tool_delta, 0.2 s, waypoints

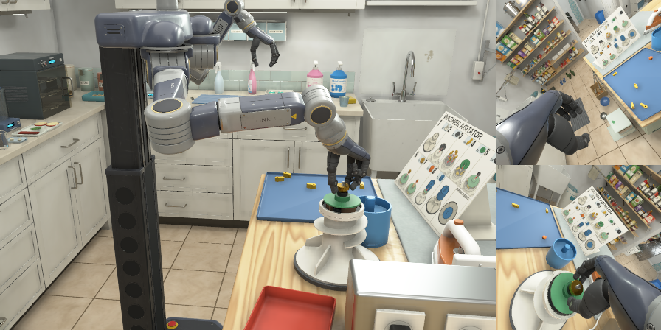R 223 413 1005, -1 100 0, 81 1 58, 35, tips 15 22 124, 24 72 125, 6 72 125, -10 40 61, -22 39 56. L 61 228 1783, 0 100 0, -99 0 10, 40, tips 15 -19 124, 21 -74 125, 4 -75 125, -12 -75 122, -27 -77 109. Base. Camera 635, 0 34 94, 100 0 0

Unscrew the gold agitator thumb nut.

R501501500499500542501t500500500i500500500m500500500r500500502l501500502 L499499500500500500501t500500500i500501500m500499500r500500500l500500500
